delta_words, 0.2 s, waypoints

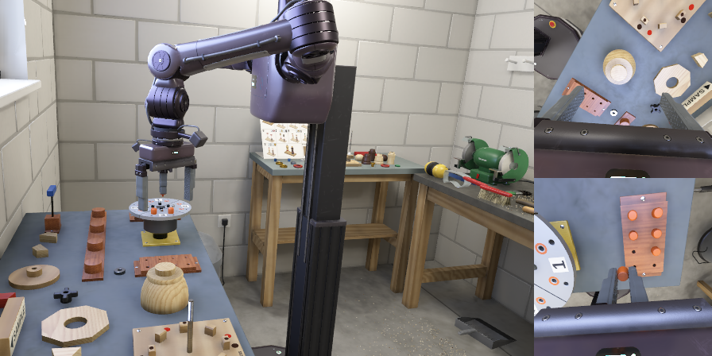R -321 440 1487, 0 100 -1, -31 0 95, 16. L -194 299 939, 0 100 -1, -64 0 -77, 110. Base. Camera 552, 2 25 97, 100 -7 0

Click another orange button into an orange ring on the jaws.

R right 19 up 31 near 35 tipaway 0 close 16 L near 1 tipaway 0
